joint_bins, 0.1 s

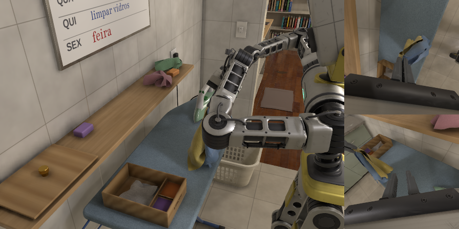R joints 141 77 -141 131 -86 28 4, 432 -185 1137, 56 59 -57, 73 -69 0, 22. L joints 85 16 -65 114 66 -112 -8, 416 12 1153, 45 -4 -89, -89 8 -46, 2. Torso joints 485. Base. Camera 236 941 1653, 30 -81 -50, -94 -33 -2

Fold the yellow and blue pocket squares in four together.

128 128 128 128 128 128 128 50 140 131 125 121 143 132 126 8 128 128 128 128
